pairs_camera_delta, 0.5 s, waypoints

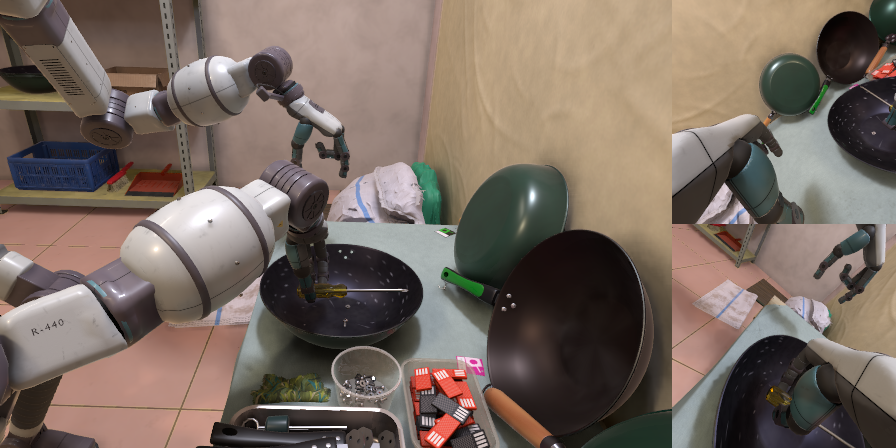R -45 119 855, 11 93 35, 14 -37 92, 21, tips 21 37 154, 29 79 155, 6 78 155. L -35 -129 1058, -3 89 45, -100 -5 4, 57, tips 21 -5 153, 21 -110 154, 9 -54 92. Camera 575, 3 -90 -44

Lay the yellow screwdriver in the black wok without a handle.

R: position x=+8 y=+38 z=+39 rotation rx=+0.3 ry=+0.4 rz=-1.6 grip=-14 thumb thumb_x=+2 thumb_y=+22 thumb_z=-7 index index_x=+0 index_y=-14 index_z=-4 middle middle_x=+0 middle_y=-7 middle_z=-2 | L: position x=+0 y=+0 z=+0 rotation rx=+0.0 ry=-0.4 rz=-0.2 grip=-1 thumb thumb_x=+0 thumb_y=+0 thumb_z=+0 index index_x=+0 index_y=+0 index_z=+0 middle middle_x=+0 middle_y=+0 middle_z=+0
